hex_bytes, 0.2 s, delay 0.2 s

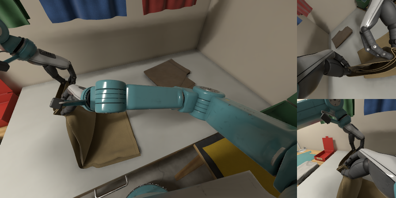R -268 315 215, -70 67 -26, -39 -5 92, 6, tips 15 44 124, 22 64 125, 4 65 125. L -318 315 339, -16 99 -7, -79 -16 -59, 0, tips 17 -49 123, 22 -63 125, 5 -53 125. Base. Head -12 50. Camera 1370, 0 77 64, 100 0 0

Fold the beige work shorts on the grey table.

6AE7E77C181689D800FFF80080080080080080080080080084E6D78A47B07EB800FF5800800800800800800800800800800800800800800
